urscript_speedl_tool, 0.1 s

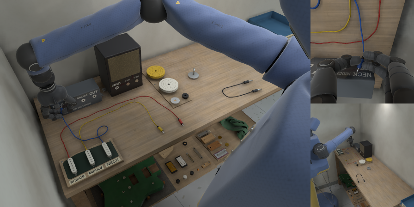R -418 772 701, -3 99 14, -89 4 -46, 2, tips 0 -14 159, 15 11 163, -15 10 160. Base. Camera 821, 0 71 70, 100 0 0

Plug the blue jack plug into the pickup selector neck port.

speedl(in_tool([0.036, -0.003, -0.009, 0.00, 0.00, 0.00]), a=5)
rq_move(255)
set_thumb([0.000, 0.000, 0.000])
set_index([0.000, -0.011, -0.004])
set_middle([0.000, 0.000, 0.000])
set_base([0.000, 0.000, 0.00])
